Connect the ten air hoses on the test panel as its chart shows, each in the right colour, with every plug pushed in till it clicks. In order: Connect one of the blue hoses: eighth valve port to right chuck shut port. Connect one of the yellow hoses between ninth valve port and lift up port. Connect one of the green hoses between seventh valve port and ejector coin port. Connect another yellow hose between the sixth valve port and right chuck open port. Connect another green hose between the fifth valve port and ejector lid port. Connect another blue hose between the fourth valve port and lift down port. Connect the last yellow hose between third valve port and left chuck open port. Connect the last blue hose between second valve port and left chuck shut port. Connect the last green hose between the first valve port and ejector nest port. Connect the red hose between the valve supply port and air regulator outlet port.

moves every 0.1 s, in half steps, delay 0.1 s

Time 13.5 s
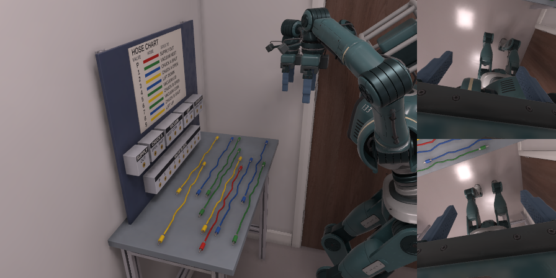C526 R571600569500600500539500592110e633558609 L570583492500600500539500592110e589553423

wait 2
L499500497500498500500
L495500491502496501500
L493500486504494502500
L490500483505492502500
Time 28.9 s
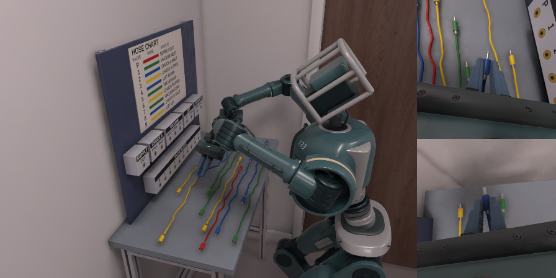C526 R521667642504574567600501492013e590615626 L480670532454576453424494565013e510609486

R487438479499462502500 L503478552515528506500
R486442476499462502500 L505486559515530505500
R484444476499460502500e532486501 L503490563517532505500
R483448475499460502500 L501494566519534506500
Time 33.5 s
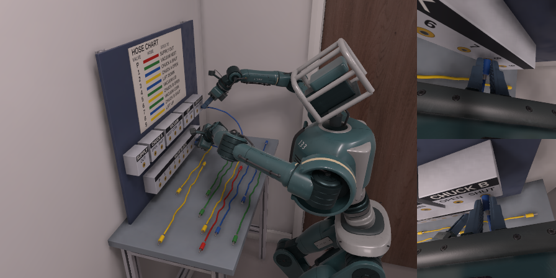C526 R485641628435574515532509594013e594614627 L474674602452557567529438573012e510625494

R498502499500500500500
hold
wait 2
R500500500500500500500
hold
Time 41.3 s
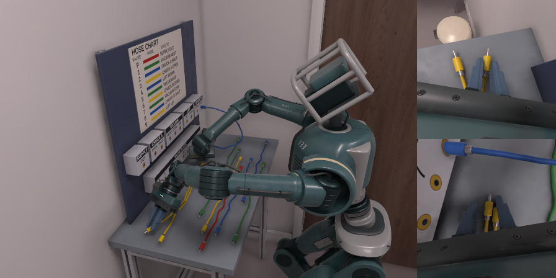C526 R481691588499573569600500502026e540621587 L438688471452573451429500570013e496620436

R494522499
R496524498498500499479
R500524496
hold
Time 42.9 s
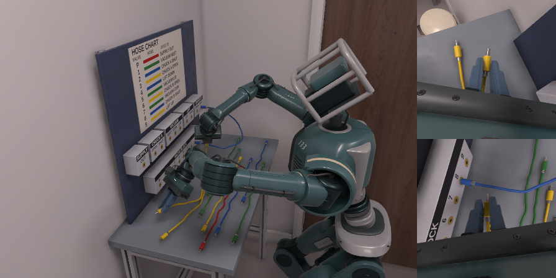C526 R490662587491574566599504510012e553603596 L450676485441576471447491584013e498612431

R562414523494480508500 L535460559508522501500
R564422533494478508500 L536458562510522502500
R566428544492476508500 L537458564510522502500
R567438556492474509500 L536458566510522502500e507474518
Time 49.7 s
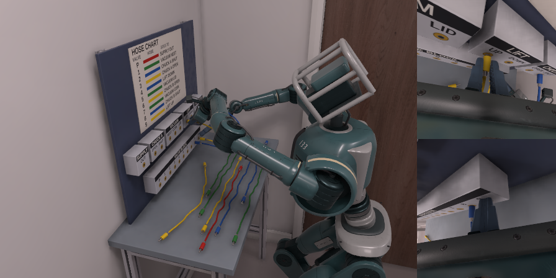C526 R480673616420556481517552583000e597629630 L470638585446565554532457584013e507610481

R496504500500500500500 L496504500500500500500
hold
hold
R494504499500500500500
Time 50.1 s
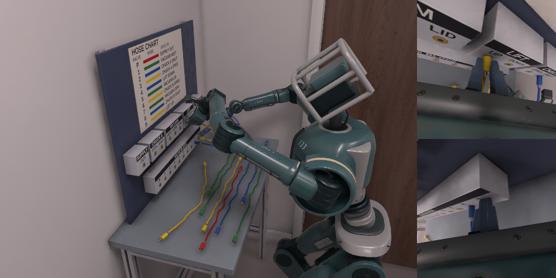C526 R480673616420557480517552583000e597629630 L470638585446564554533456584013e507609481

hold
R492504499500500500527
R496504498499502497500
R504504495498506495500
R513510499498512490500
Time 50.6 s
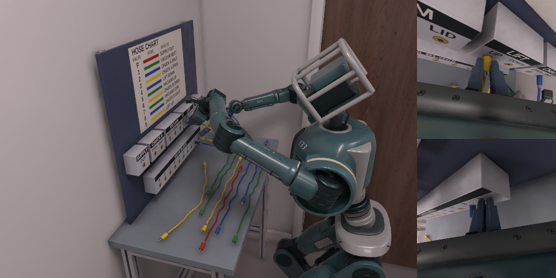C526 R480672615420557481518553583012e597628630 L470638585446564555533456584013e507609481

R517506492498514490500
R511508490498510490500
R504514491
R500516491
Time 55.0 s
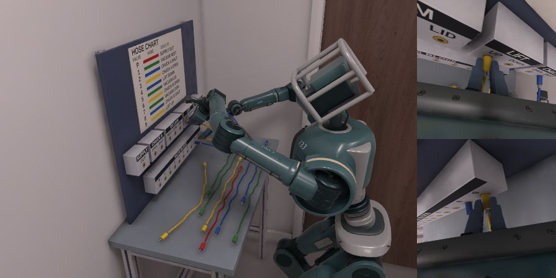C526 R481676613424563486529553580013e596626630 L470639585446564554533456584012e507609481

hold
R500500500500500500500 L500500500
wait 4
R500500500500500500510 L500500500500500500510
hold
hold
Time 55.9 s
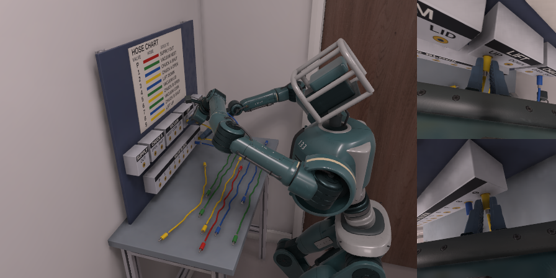C526 R481676613424563486528553580023e596626630 L470639585446564554533456584023e507609481

hold
R502494505 L500494496
R504480515 L501480487
R511478535 L510466482
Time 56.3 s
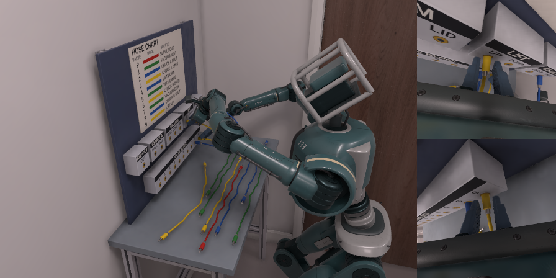C526 R481675614424563486529553580023e597626630 L470638584446564554533456584022e507608479

R521496562 L522456484
R530510585 L533456484498498499500
R535512599 L532466477496492498500
R541506595501506498500 L525482467496486498500
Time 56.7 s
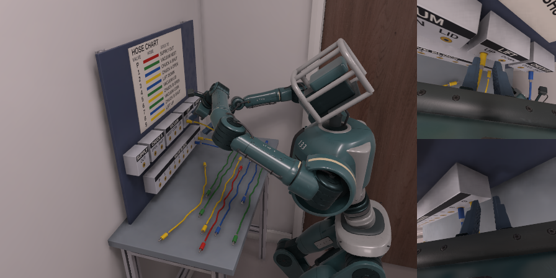C526 R487675631424563486529553580023e603630631 L476628579445565552531457585022e508602476

R550498579502516495500 L517496462495482496500
R563490560504526491500 L514508454493478495500
R576484546507532488500 L512518448493474497500
R585480540508536486503 L510528443491472496500
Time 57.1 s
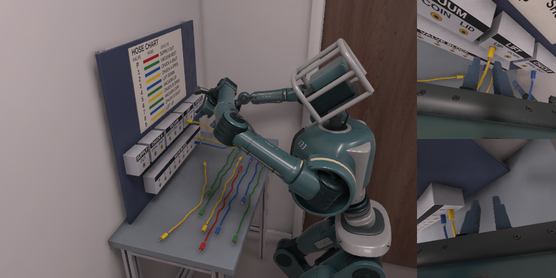C526 R501673645427568500545548576023e615631631 L479629570439568541516460590022e509598473

R589478531506538487500 L505534439491470496500
R588480519506536487500 L501538437491466496500
R585482507508536486500 L500544435490464493500
R580484496508538486500 L502550431490464493500
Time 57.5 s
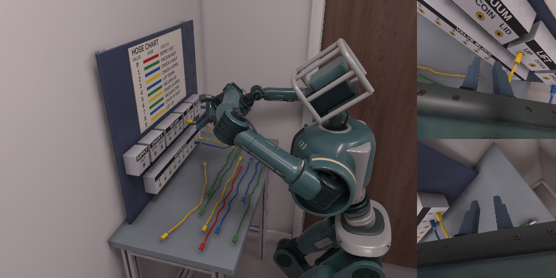C526 R517669649435573519565541564026e629635629 L480636558435572523495465594022e509597471

R575486483506538487500 L501552428489464495500
R569490472506536487500 L499554428487464494500
R563492462506536485500 L499556428488464493500
R554496452506536485500 L499558428490462493500
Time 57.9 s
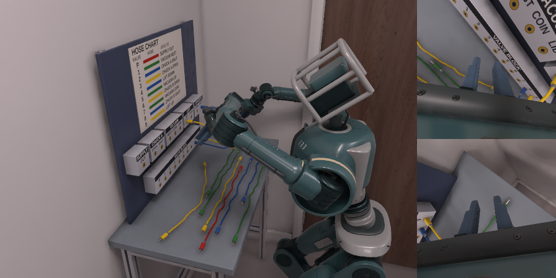C526 R533666645450577539583531546026e634638627 L479648543435576500469474591022e507599469

R548498440506536485500 L499556428489462495500
R541504433506536485500 L501558428489464495500
R533506425506538485500 L501558428489464495500
R527510418506538485500e416446513 L501556428490462493500
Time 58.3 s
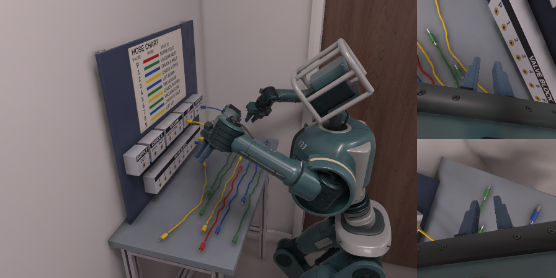C526 R543666632470579554595521523026e626634629 L479660527441577477444482581022e504603467

R522514409506536485500e394436508 L501554433490464493500e496508498
R516518404506536485500e372434498 L501552433487464494500e501500503
R511528396505534485500e351428480 L503548438489466495500e496508500
R509532390506532487500e347418461 L502548440492466494500
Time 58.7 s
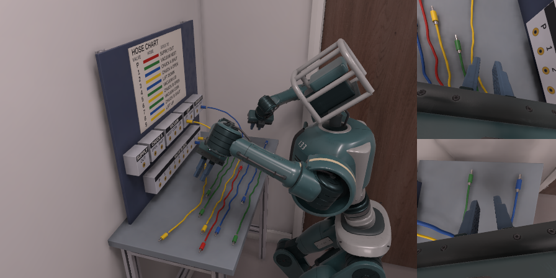C526 R547669613493578563599511497026e601620629 L479671512453576456424491564022e503605466

R513536392506530487500e352420439 L503546444492468494500
R512544394503526488500e357426417 L503540449491470496500
R503550399502524490500e364438401 L503536453491472496500
R490550408501522492500e381472404 L502530460493476497500
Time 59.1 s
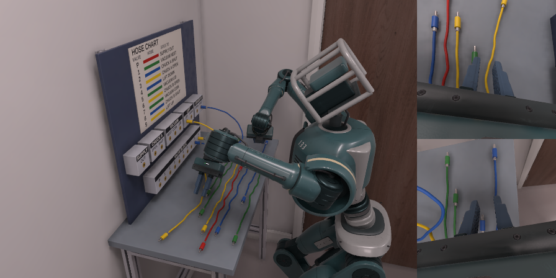C526 R548677591512575566597504478026e570604613 L480681501468575442411497545022e500611465

R478548420501518492500 L504526467495480498500
R477538442501512494500 L501518478496486498500
R487520470499506497500 L500508489
hold
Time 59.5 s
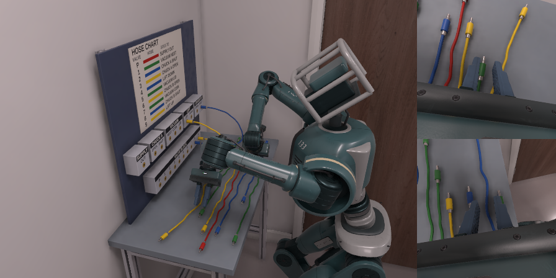C526 R544685576523572565594500466026e555607601 L480686495477573435406500533022e499614463

L502500501
hold
hold
hold
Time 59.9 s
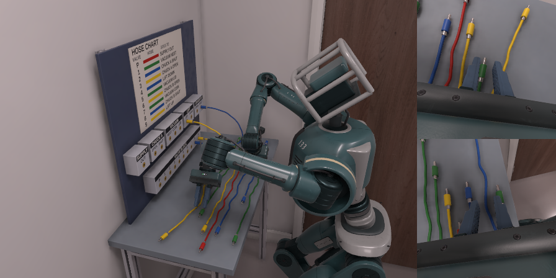C526 R544685576523573565594500466026e555607601 L480686495477573435406500533022e499614463

R498500499
hold
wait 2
L505516504500502500500
L509532508
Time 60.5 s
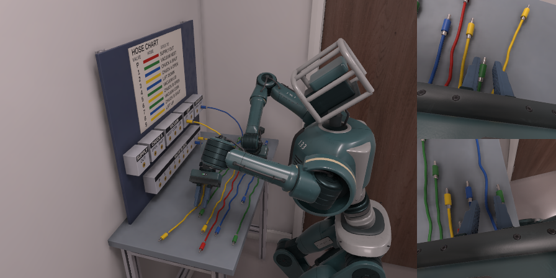C526 R544685576523573565594500466026e555607601 L480686495477573436406500533022e498614464

L508536506500502500500
L502530501
R500498500 L500518500
hold
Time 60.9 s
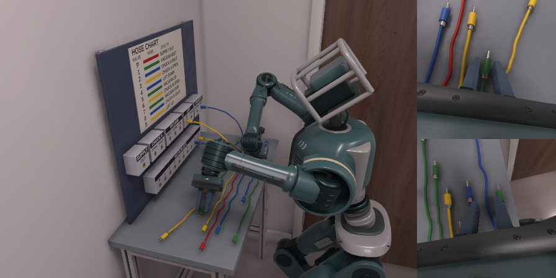C526 R544685576523573565594500466026e555607601 L482693496476573436406500534022e498618466

L499504502501500498503
L499504502501502498478
L499504502
hold
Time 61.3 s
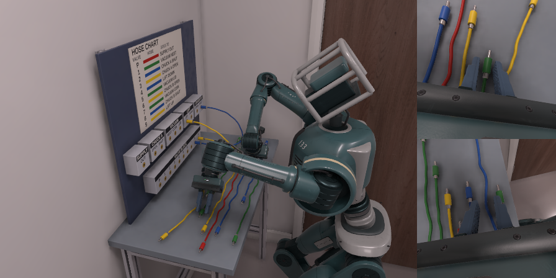C526 R544685576523573565594500466026e555607601 L481693496476573436406500535016e498618466

L505504498501500498500
L504500495
L500490485
R495502496 L495478467
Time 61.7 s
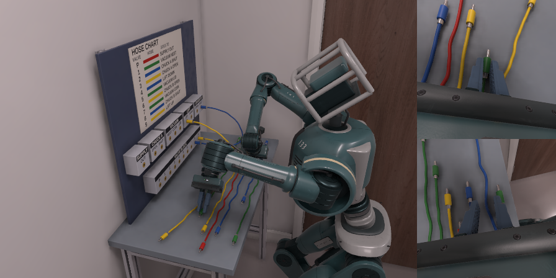C526 R544685576523573565594500466026e555607601 L482693495476573436406500535012e498617464

R469508476 L481476439500498500500
R440514454 L470484415
R419512451 L463494401
R414506467 L464496399
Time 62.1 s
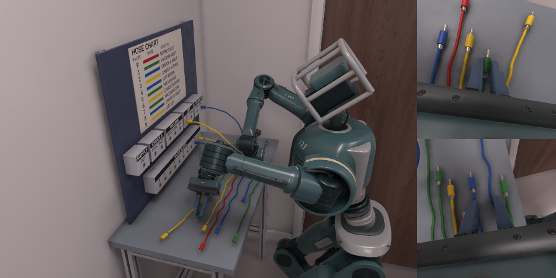C526 R535687570523573565594500466026e547610593 L477689481477573436406500534012e497613448

R415502489 L465496401
R416500507 L464496403e513488421
R423496521 L468498414498498499500
R438496527 L475498432
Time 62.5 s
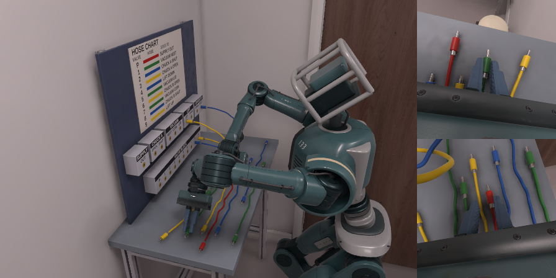C526 R515687569524573565594500466026e543613587 L468688458477573436406501534012e499611432

R463498519 L486498461
R485500509
hold
L499500502
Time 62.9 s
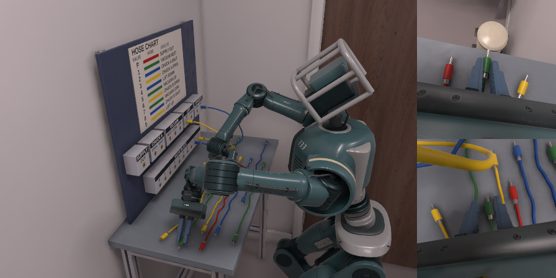C526 R511687572523573565594500466026e542614587 L467688453478573436406501534012e500611428

hold
R500502500500500500494 L500500500
R500516496498502499500
R500530491498506499500
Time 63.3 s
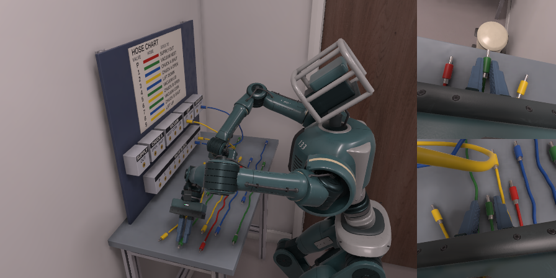C526 R511687572523573565594500466020e542615587 L467688453478573435406501534012e500611428

R501534494e490516489
R501530498
R501518498
hold
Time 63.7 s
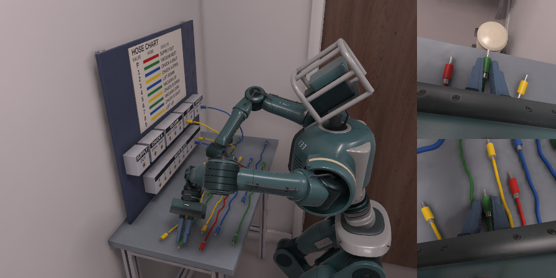C526 R511694571525573564593500464020e540618585 L467688453478573436406501534012e500611428

hold
R500500500499500502481
hold
R500500500500500500500
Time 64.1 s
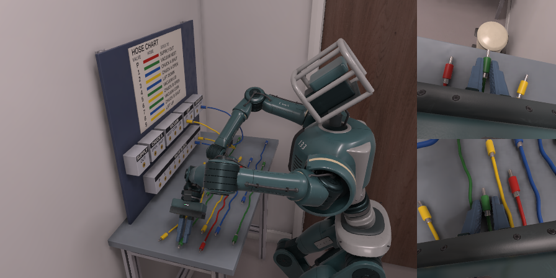C526 R511694571524573564593500464014e541617586 L467688453478573436406501534012e500611428

hold
hold
hold
R502480501 L488480508505510502500
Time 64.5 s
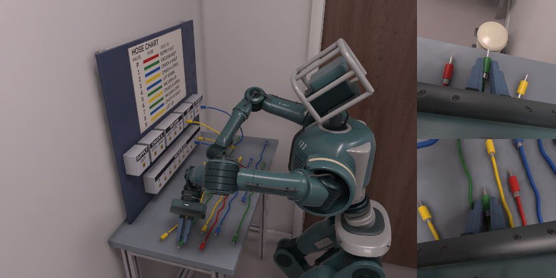C526 R511694571525573564593500464013e540617585 L467688453478573435406501534012e500611428

R504456500 L476462516510522507500
R508434497 L468450519514530508500e518488460
R513426490500498500500e521444498 L465450520515532506500e518496453
R521430477499494502500e524432486 L465450524515532506500e518492460
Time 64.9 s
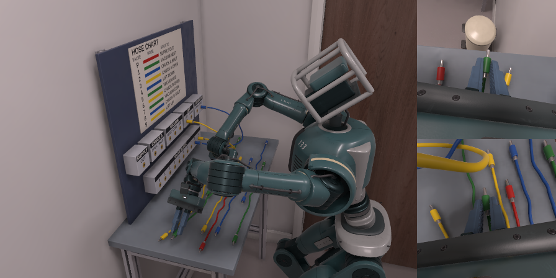C526 R512682570524573564593500464013e544609586 L460679457463577448414493551012e503608420

R531438464498486505500e524434484 L468450532515534506500
R537446455497480507500e530430481 L474454543515534506500
R540454454496476509500e534434482 L481462557514536508500
R541458457495472511500e534446491 L491472570516536509500
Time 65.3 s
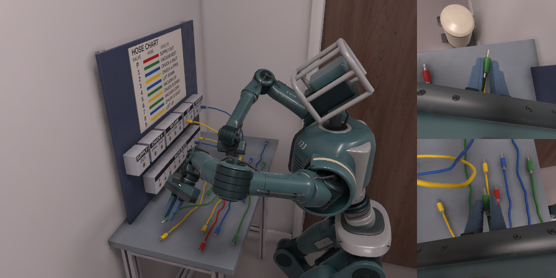C526 R519670561511576564597505478013e550595582 L455669466448579468430482570012e506606416

R538458464493468512500e537456505 L498478584516536507500
R530456476493466512500 L504484596516534507500
R521454487494466513500 L510492603516534507500
R511450500494464515500 L515498609516536507500
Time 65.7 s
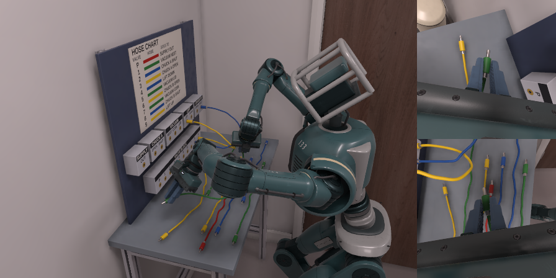C526 R526661555488579561599514502013e559586585 L456666486438578492451470582012e505605419

R501448512492464514500 L518500613516536507500
R492448523493466512500 L522502614515536506500e485502544
R484450530494466513500 L525506616515536506500e485502548
R475450537494466515500 L528508615516534507500e483510549
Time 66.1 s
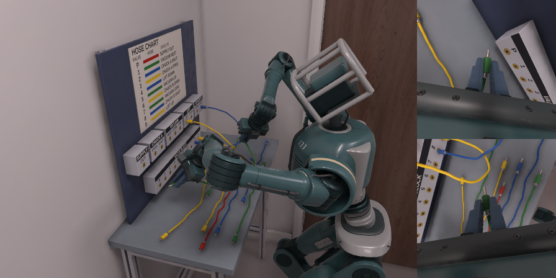C526 R525650559465579550593525526013e572584598 L460666510436574517476459588012e501606429

R468452543494464515500 L528508615516534507500e483516549
R463454549494464515500 L529510618516536507500e484520552
R459458554494464515500 L530510616516534507500e485522554
R452462555494464515500 L533510615515534506500e486524557
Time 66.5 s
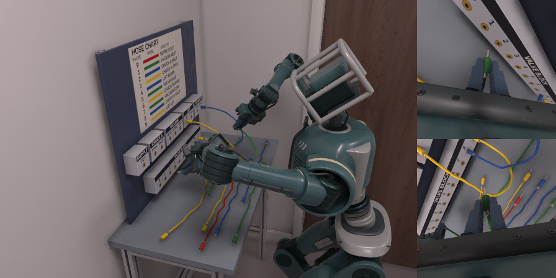C526 R516639571443576531578538550013e588593614 L468668538440567544503447585012e498610441

R449468556494466515500 L531512612515532506500e489528561
R449472556494466515500 L531512612513528506500e492530568
R449476556494464515500 L531512612511524505500e496528573
R449478556494464515500 L531510612509520504500e502526580
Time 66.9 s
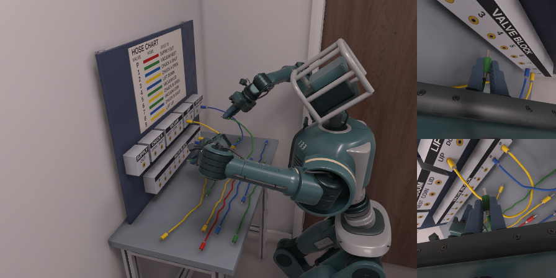C526 R506634582431571514561546564013e599606624 L474670559447561559520441578012e497615455

R451482553494464515500 L529510609507514503500e509524583
R453484547495466515500 L527508603505508502500
R457486542496468514500 L523508597
R464488537495472511500 L518504578
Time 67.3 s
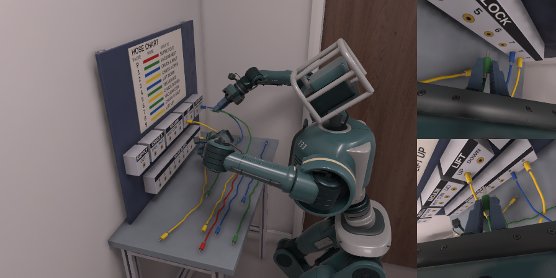C526 R496631592423564493538554575013e604615628 L480672581451558565526438574012e500621474

R472492529496478509500 L513502556
R484494517497488507500 L505502528
hold
hold
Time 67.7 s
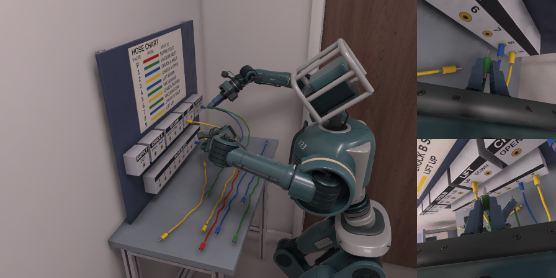C526 R492629597422560483528558577013e604617629 L482673589451558565526438574012e503622481

hold
L500500500
hold
R498500499
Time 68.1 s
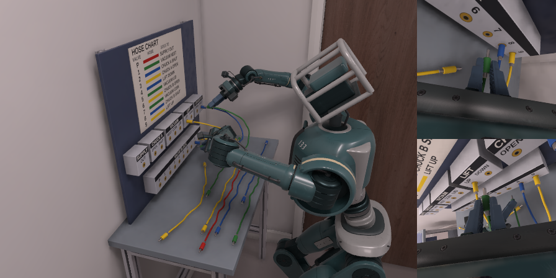C526 R493629597422560483528558577013e604617629 L482673589451558565526438574012e503622481

hold
hold
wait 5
L487502499
L477504498499502502500
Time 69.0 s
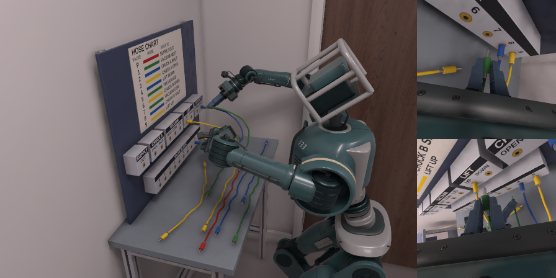C526 R492629597422560483528558577013e604617629 L481673589451558565526438574012e503622481

L470504500
L474502504
L475502507
R502500501500498500500 L477500507
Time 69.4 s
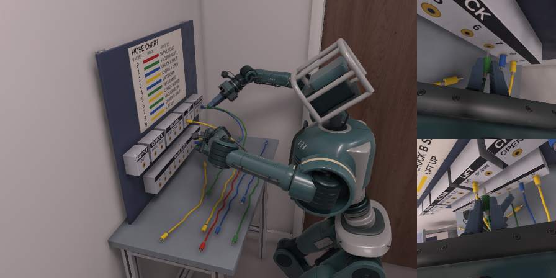C526 R492629597422560483528558577013e604617629 L474674590451557566527439574012e503624481

L475498507502498501500
R500500500500500500500 L472498503
L465496500502496505500
L463494499501494507500
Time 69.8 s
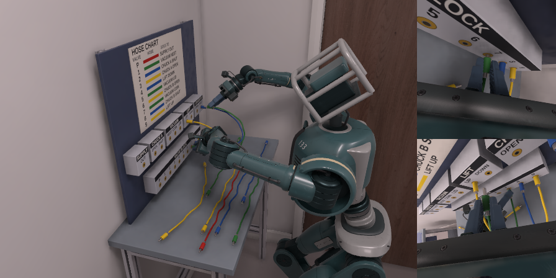C526 R493629597422560483527558577013e604617629 L472674591451557566528438574012e503625482

L458492497501492507500
L456490496503492508500
L459490495
L461490494501492507500
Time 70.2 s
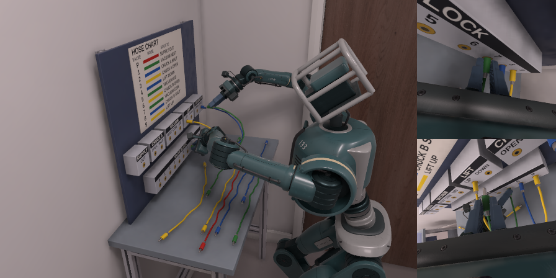C526 R493629597422560483527558577013e604617629 L471674591451557566528438573012e503625482

L477494497501496503500
L494498499500498500500
L498498499500498500500
hold
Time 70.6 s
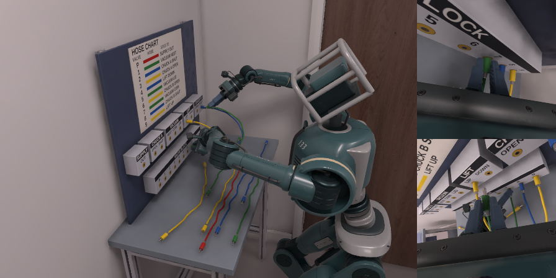C526 R492629597422560483527558577013e604617629 L471674591452557566527438574012e503625482

hold
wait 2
L498500499499500502510
hold
hold
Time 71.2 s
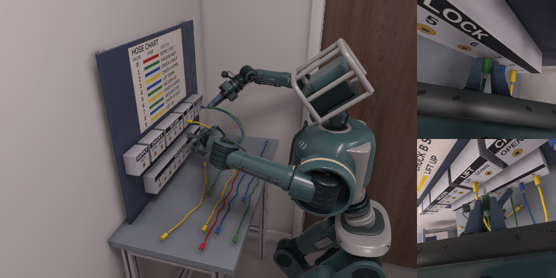C526 R492629597422560483527558577013e604617629 L471674591451557566528438574022e503625482

hold
R498500495 L501496498
R489502467 L499486488
R477504433 L495478472
R469504412 L485488445
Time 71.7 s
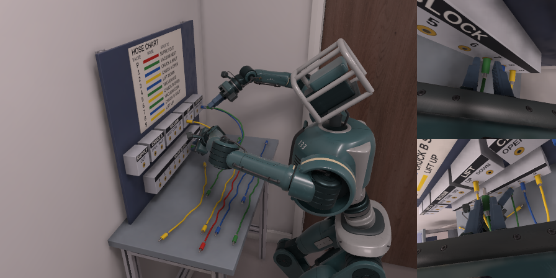C526 R491630592422560483527558577013e600615628 L471672589451557566528439574022e502623479

R466506404 L475506423e475484428
R463508401 L476514406
R461510400e429460462 L480510397
R460512406 L481506400
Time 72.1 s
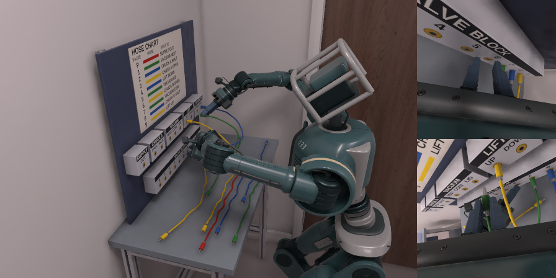C526 R483631572422560483528558577013e585608622 L466672572451557566528438574022e496621462

R462514418 L477502409
R461522430 L474500421
R462524442 L471498432
R465530465 L469496447
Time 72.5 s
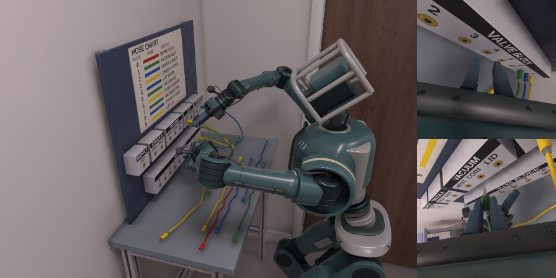C526 R474635555422560483527557577013e572604614 L461673554451557566528438574022e495620445

R470532484 L469496460
R480524496 L479498478
hold
hold
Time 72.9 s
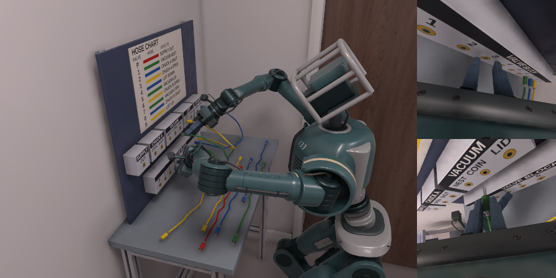C526 R469641551422560483527558577013e567606612 L456672547451557566528438574022e495619440

R502498501
hold
hold
R492500508
R485502515e498498499
